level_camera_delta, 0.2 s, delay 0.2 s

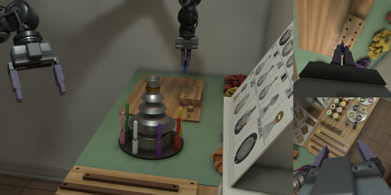R -248 364 870, 31 77 -56, -88 0 -48, 94. L 184 529 1635, 1 100 0, 100 -1 -3, 12. Camera 1561, 1 39 92, 100 -2 0

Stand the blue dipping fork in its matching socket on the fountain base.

R500500500 L463493384500523501488
